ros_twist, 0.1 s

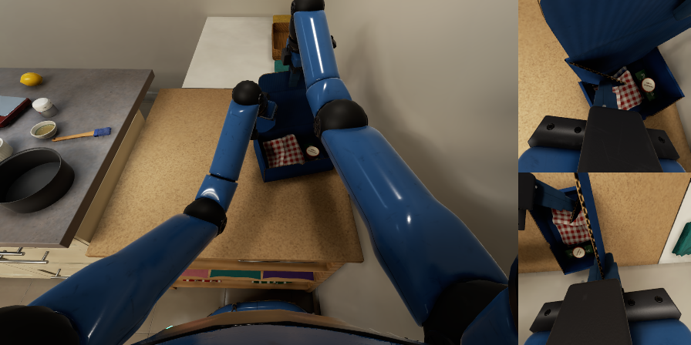R 779 -147 314, 17 2 -98, 97 16 17, 6. L 725 -62 224, 58 -28 -77, -43 -90 0, 0. Base. Head -3 54. Camera 103 -4 752, 58 -3 -81, -5 -100 0

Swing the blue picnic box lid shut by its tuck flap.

right_twist: {linear: {x: 0.000, y: 0.000, z: 0.000}, angular: {x: 0.00, y: 0.00, z: 0.00}}
right_gripper: {position: 0.000}
left_twist: {linear: {x: 0.006, y: -0.007, z: 0.001}, angular: {x: 0.00, y: 0.00, z: 0.00}}
left_gripper: {position: 0.000}
cmd_vel: {linear: {x: 0.000, y: 0.000}, angular: {z: 0.00}}
head: {pan: 0.00, tilt: 0.00}
